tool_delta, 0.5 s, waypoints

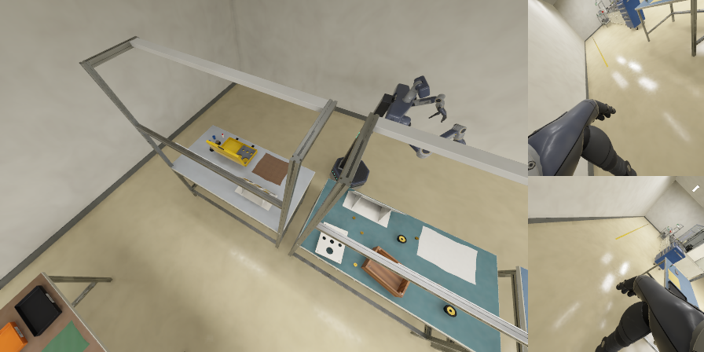R 1705 1303 1063, 0 100 0, 94 0 -34, 96, tips 15 -12 123, 21 106 124, 4 106 125, -13 107 122, -28 104 102. L 1838 1373 1517, 0 100 0, -86 0 50, 96, tips 15 12 123, 21 -106 124, 4 -106 125, -13 -107 122, -28 -104 102. Base. Camera 2501, -2 86 52, 100 3 0

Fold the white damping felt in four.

R500500500t500500500 L500500500500500500500 B535497474
